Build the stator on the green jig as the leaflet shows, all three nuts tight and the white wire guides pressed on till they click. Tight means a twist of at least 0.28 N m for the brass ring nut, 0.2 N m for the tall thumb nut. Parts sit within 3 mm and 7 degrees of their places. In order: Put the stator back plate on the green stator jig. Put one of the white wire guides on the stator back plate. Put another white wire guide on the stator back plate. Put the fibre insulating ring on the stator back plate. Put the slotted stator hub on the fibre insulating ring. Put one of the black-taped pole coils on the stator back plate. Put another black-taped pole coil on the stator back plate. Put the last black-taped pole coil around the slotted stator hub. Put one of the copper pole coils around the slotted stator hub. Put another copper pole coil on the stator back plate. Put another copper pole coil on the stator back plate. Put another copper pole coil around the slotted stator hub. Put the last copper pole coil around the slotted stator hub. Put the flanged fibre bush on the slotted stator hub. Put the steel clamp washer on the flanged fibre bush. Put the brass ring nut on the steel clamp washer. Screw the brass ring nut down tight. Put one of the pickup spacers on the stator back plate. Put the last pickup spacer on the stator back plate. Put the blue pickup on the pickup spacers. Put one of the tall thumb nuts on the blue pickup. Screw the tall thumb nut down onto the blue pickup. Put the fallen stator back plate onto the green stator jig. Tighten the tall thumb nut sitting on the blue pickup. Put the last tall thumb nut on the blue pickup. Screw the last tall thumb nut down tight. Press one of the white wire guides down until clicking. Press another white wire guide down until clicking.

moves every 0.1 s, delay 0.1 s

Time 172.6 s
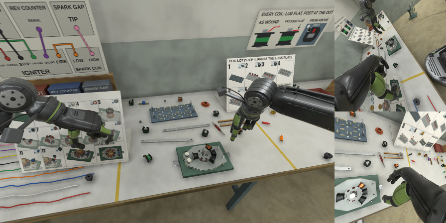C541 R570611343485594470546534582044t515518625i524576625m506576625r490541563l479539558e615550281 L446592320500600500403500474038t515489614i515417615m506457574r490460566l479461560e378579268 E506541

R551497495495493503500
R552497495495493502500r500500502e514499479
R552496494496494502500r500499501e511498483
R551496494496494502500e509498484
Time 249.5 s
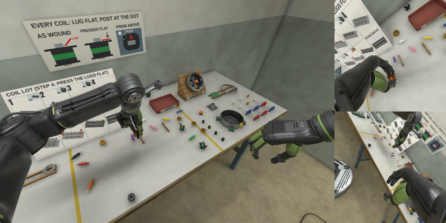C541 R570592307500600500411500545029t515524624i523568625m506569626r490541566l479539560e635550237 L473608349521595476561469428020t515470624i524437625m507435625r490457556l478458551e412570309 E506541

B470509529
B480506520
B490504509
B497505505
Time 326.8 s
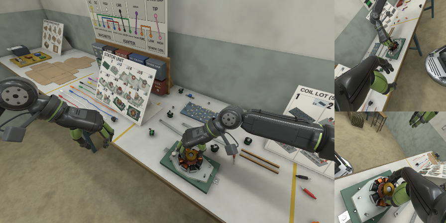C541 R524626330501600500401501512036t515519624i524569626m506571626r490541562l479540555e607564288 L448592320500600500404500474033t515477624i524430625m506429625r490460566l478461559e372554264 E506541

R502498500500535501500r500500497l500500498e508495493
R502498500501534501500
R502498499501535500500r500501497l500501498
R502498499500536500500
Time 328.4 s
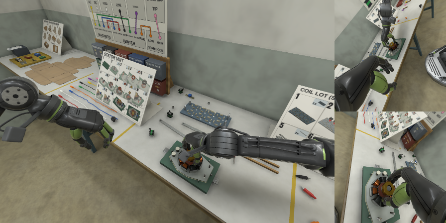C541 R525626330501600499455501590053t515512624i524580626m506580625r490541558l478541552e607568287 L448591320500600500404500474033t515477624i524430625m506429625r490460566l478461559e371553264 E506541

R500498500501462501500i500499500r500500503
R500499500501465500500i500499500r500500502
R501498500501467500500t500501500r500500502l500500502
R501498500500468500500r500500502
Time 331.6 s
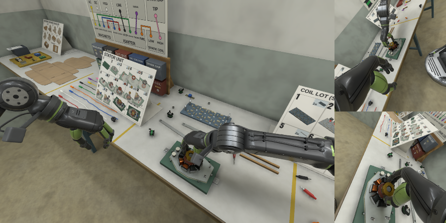C541 R525626330500600499448501585036t514518624i524570626m506570625r490541558l479540553e611567284 L448592320500600500404500474033t515477624i524430625m506429625r490460566l478461559e372553264 E506541

R501499498500554500500e468520521
R501500498500552500500t502512498i498490498m499492498r500501499l500501499
R501499498500534500500t501505499i499496499m500497499
R500499498501508500500t500499500i500501500m500501500r500500501l500500501
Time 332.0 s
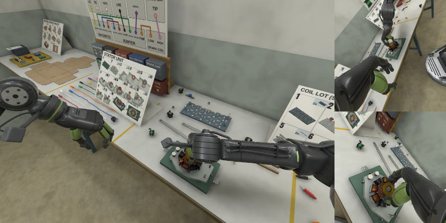C541 R525626330500600500520500598037t515518624i524570626m506570626r490542556l478542551e598575292 L448592320500600500404500474033t515477624i524430625m506429625r490460566l478461559e372553264 E506541

R500499498501480499500t500498500i500503500m500503500r500499501l500499501e514490494
R500499498500458499500t500496500i500505500m500505500
R500499498500449500500t500494500i500509500m500509500r500499502l500500502
R500498498501448500500t500498500i500507500r500499504l500500502e529479482
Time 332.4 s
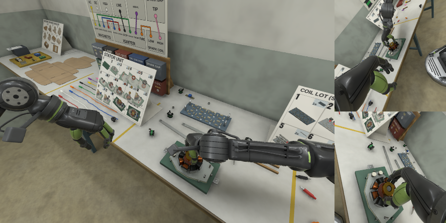C541 R525626330501600499482501598045t515515624i524575626m506575626r490541557l478541552e603573289 L448592320500600500404500474033t515477624i524430625m506429625r490460566l478461559e372553264 E506541

R500497499501453500500i500503499m500503499l501498505e519474490
R500498500501460501500r500500506l501499503
R500498500501464501500t500501500m500499500l500500503
R501498500501466501500l500500502
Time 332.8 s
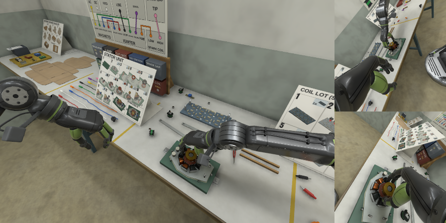C541 R524626330501600499425501566051t515514624i524579625m506580625r491540563l479540557e611564284 L448591320500600500404500474033t515477624i524430625m506429625r490460566l478461559e372553264 E506541

R501498500501467500500r499500502
R501499500501466500500l500500501
R500499500501464500500r500500501l500500501e489517507
R501500498500459500500
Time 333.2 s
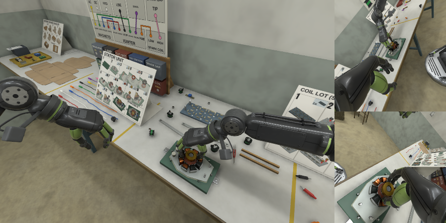C541 R525626330501600500402501520050t515514624i524580625m506579625r490540566l478540559e610561286 L448591320500600500404500474033t515477624i524430625m506429625r490460566l478461559e372553264 E506541

R501500497500454500500
R500499498500450500500
R500499498500447499500
R500500498501446499500
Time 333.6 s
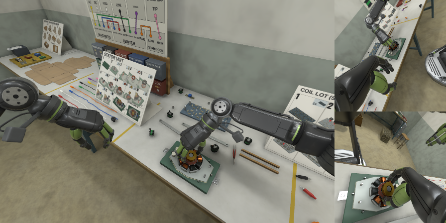C541 R524626330500600500413500451050t515514624i524580625m506579625r490540566l478540559e600568292 L448592320500600500404500474033t515477624i524430625m506429625r490460566l478461559e371553264 E506541

R501500498501451499500
R501499498500471499500
R502499499500490499500
hold
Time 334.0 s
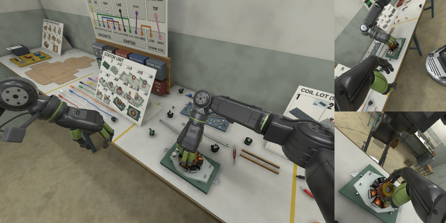C541 R525626329499600499453499412050t515514624i524580625m506579625r490540566l478540559e585569300 L448592319500600500404500474033t515477624i524430625m506429625r490460566l478461559e372553264 E506541

hold
R501500499501477500500t500505500i500495500m500495500e481493508
R500500498501459500500
R499498499500473499500t500505500i500495500m500495500
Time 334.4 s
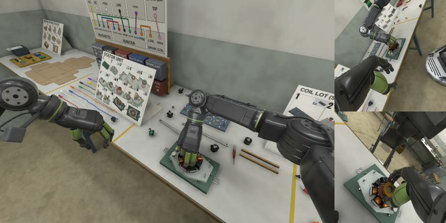C541 R525626329499600500475500403046t515516624i524577625m506577625r490540566l478540559e581567302 L448591320500600500404500474033t515477624i524430625m506429625r490460566l478461559e371553264 E506541

R500498499500497499500t500499500i500496500m500495500
R502499499500524500500i500496500m500495500
R502499499500545500500i500496501m500495500e534505488
R502499499500553500500i500496500m500495500
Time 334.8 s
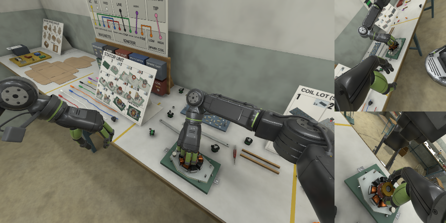C541 R525626329500600500465500406041t515515624i524571625m506570625r490540566l478540559e579567302 L448591319500600500404500474033t515477624i524430625m506429625r490460566l478461559e372553264 E506541

R501498500500554501500i500495500m500499500e545502479
R501499501500554501500t500504500i499498500m500498499
R501499502500554501500t501511499i499495499m500494498r500500498l501500499
R501498501501549501500t501517498i498492498m500490497r500500497l501500497e534494477
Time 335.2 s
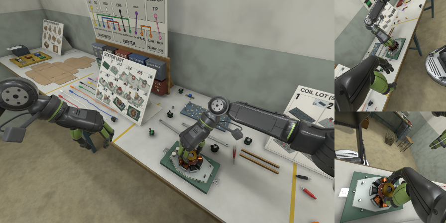C541 R524626329501600499408501461039t515516624i524569626m506571626r490540566l478540559e598569294 L448592320500600500404500474033t515477624i524430625m506429625r490460566l478461559e372553264 E506541

R501498501501545501500t501517497i499491498m500490497r500500497e527485482
R502498501500541501500r500500497l501500498
R502498501500537501500r500500497l500500498e512484492
R501498500501534501500i498490497m499489496r500500497l500500498e507483496
